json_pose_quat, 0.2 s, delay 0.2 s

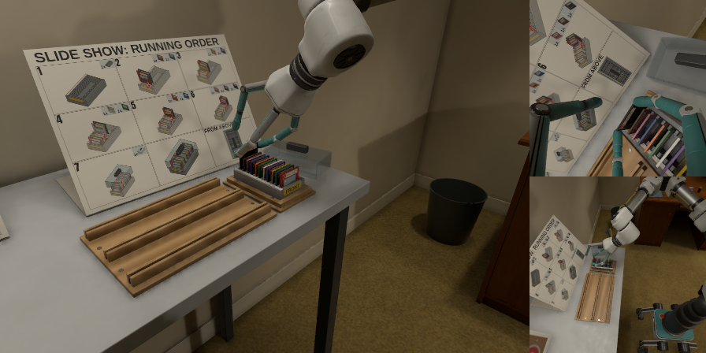R 641 -224 86, 69 -3 -72, -72 3 -69, 56, tips 0 -34 199, 30 17 199, -30 17 199. Base. Camera 153 262 350, 60 -67 -45, -75 -67 0
{"arm": {"position": [0.641, -0.224, 0.086], "rotation": [0.259, -0.644, 0.668, -0.268], "gripper": 0.056, "thumb": [0.000, -0.034, 0.199], "index": [0.030, 0.017, 0.199], "middle": [-0.030, 0.017, 0.199]}, "base": [0.000, 0.000, 0.000]}

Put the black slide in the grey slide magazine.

{"arm": {"position": [0.641, -0.224, 0.069], "gripper": 0.041, "index": [0.026, 0.017, 0.200], "middle": [-0.026, 0.017, 0.199]}}
